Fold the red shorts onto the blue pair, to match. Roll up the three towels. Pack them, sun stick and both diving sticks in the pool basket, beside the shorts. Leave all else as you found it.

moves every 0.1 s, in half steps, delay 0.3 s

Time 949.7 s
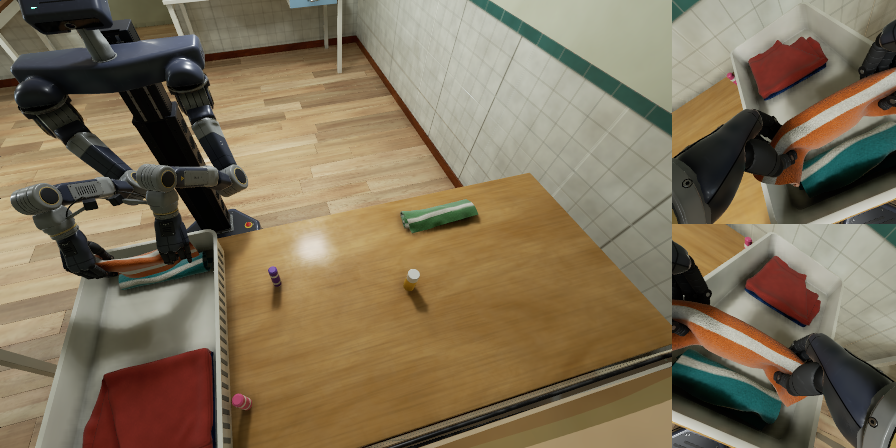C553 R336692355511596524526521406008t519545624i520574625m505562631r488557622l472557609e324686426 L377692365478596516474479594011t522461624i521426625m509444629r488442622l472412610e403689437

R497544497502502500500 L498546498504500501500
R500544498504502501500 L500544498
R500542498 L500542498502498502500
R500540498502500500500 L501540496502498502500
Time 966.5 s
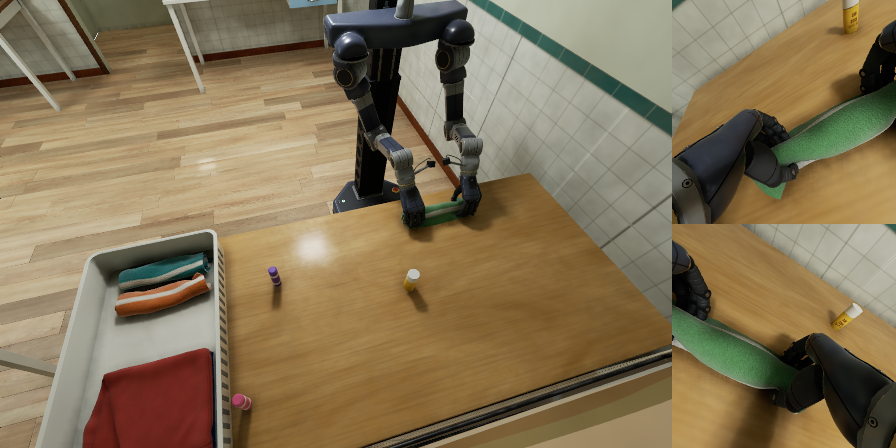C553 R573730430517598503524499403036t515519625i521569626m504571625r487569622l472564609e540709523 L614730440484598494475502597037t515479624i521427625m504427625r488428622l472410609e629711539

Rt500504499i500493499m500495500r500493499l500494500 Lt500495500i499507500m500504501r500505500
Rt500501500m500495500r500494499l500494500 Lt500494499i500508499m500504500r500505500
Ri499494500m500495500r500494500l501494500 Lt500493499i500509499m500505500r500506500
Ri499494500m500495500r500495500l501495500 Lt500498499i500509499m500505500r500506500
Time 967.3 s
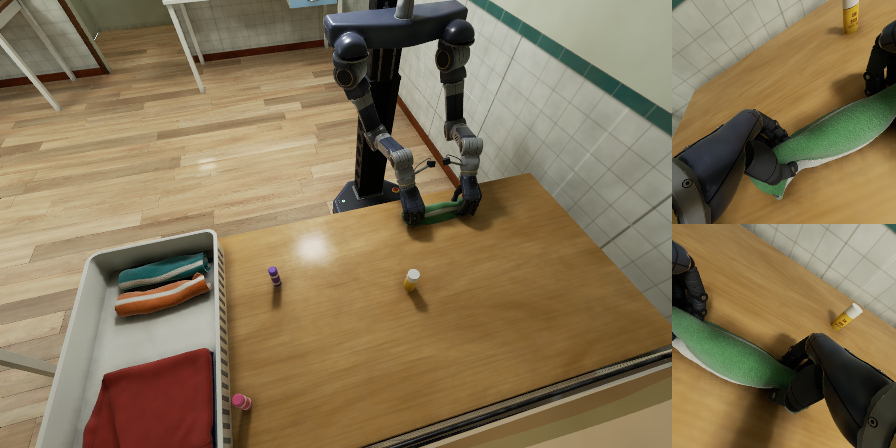C553 R573730430517598503524499403027t516519625i521559627m504562626r487558622l473550610e540709523 L614730440484598494475502597028t515478625i521436627m504435625r488437622l472410609e629711539

Ri500496498m500493499r501493499 Lt500486497i499508498m500502499r500502499
Rm500493499 Lt501474493i499514496m500505498l500501500
Rm500493499r500496499 Lt502466489i499518494m500508497
Rt499515498i499494498m500497498 Lr500502500l500501500
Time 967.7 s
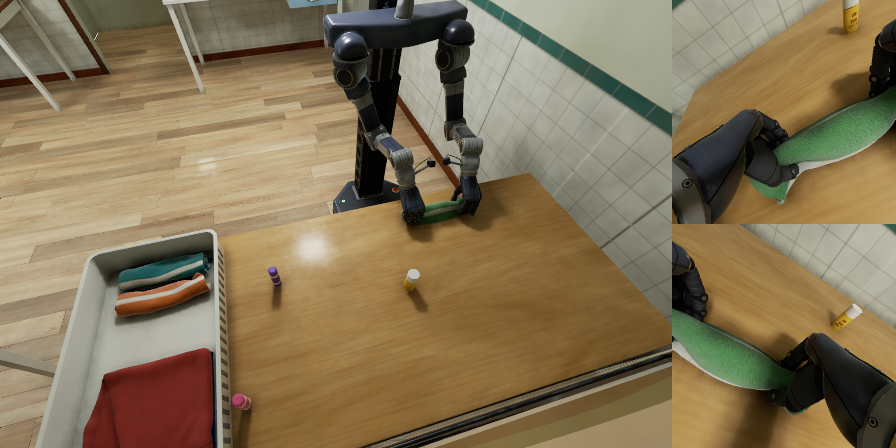C553 R573730430517598503524499403024t517517625i522554627m504557626r487552622l473549610e540709523 L614730440484598494475502597028t516480625i522436626m504438625r488442622l472410609e629711539

Rt499527495i499488496m500494497 Lt501475491i499516494m500508497r500504500l501502501
Rt501537489i498482493m501492495
Rt501539487i498480492m501489495 Lt501476491i499517494m500509497r501506498
Ri498479491r502494497 Li499518494r501506497l500499500
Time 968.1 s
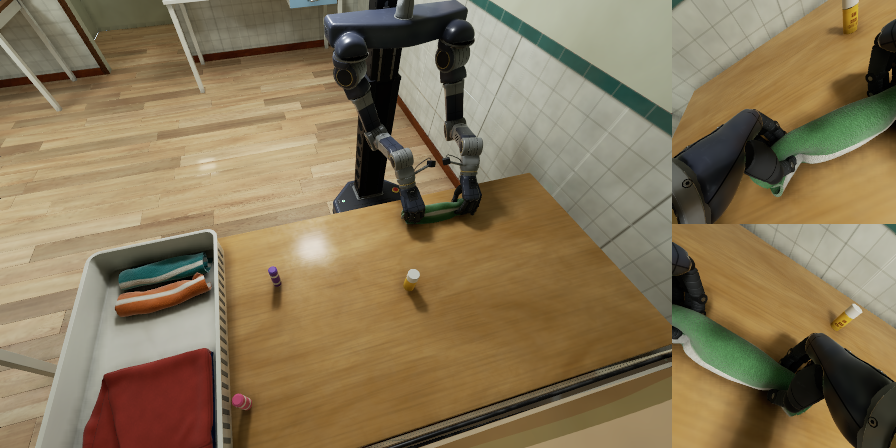C553 R573730430517598503524499403021t517519625i521554626m504554626r487549622l473549610e540709523 L614730440483598494475502597014t518468623i521439625m504439625r487441622l472411609e629711539

Rm501489495 Lt501475490
Rt502537487i499478491m501488495 Li499519493m501509497
Lt501474490m501509497r500504499
R498500500t502538486i498478490m500487494 L499502506
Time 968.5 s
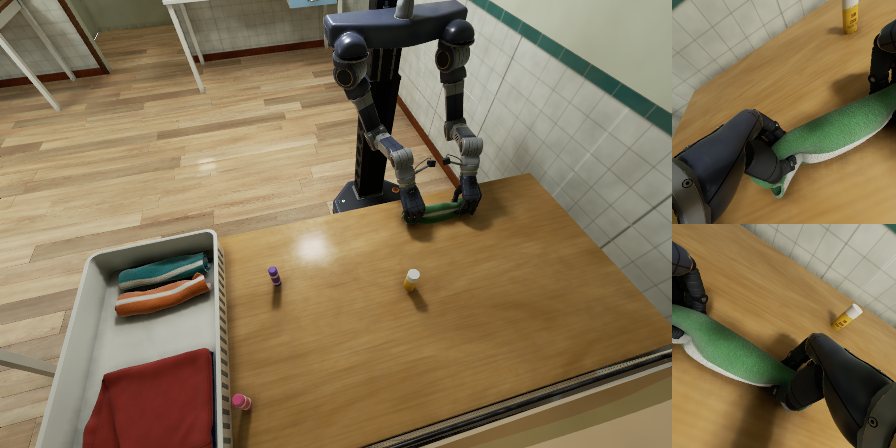C553 R573730430517598503524499403015t517523625i520553626m504553626r487549622l473549610e540709523 L614730440483598494475502597013t518468623i521440626m504440625r488443622l472413610e629710539

R496494501502498502500t502540486m501487494 L499496506504500501500m500509497
R496488501i498479490 L499490504t500473489i498519493m500510496
R496480501502500500500 L500484502504500499500r500505498
R498476498502500500500 L500476500i499519493
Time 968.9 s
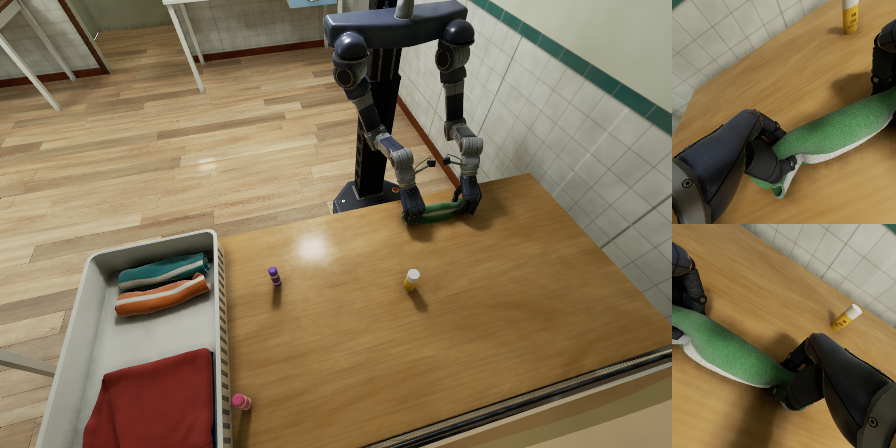C553 R573729430517598503525499403014t517523625i521551626m502551626r488548622l473549610e541709523 L614729440483598495475501597012t518468623i522440626m504441625r488443622l472412610e630710539

R497472497502500502500 L502472498502500500500
R499470494 L501468494502500502500i500519492e519484475
R500466492502500500500 L500466492
R499476494 L501476494
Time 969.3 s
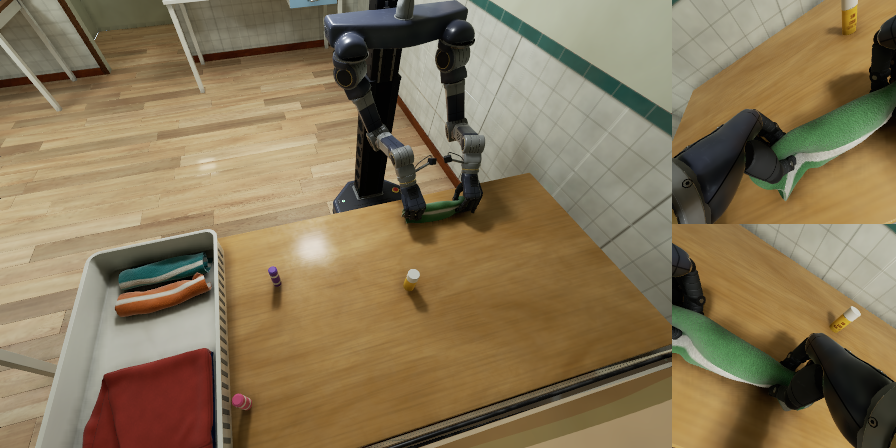C553 R573725429517598505525501403013t518523625i521552626m506551626r488548622l473549610e543707520 L614726440483599497475499597012t517468623i521441626m504442625r487444622l472412610e631709536

R498490498 L500490498
hold
hold
hold
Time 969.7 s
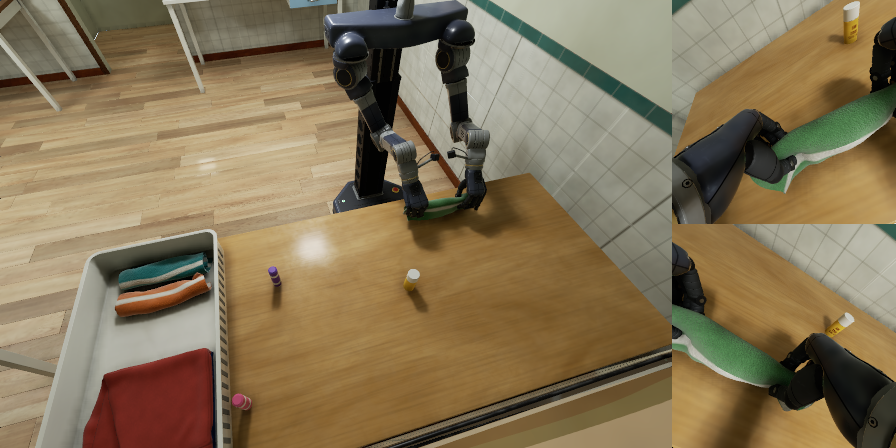C553 R573720428516598507525502403013t518523625i521552626m506551626r488548622l473549610e546705517 L614720438482598498475497597012t518468623i523441626m504442625r487444622l472412610e634706532

hold
hold
L500500502
R498498502
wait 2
R501482494 L499482494502500500500
R501466485502500502500 L499466488
R501462484 L501460485
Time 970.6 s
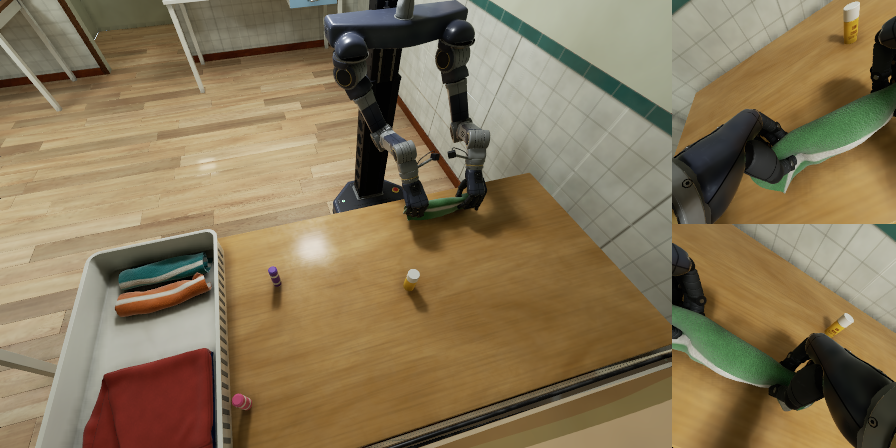C553 R573720428516598506526502403013t518523625i521552626m506551626r488548622l473549610e546705517 L614720438482598498475497597012t518468623i523441626m504442625r487444622l472412610e634706532

R502464483 L501460485502498500500
R502462483502500500500 L501458484
R501460484 L501458484
R500460482502500502500 L501460484502498502500
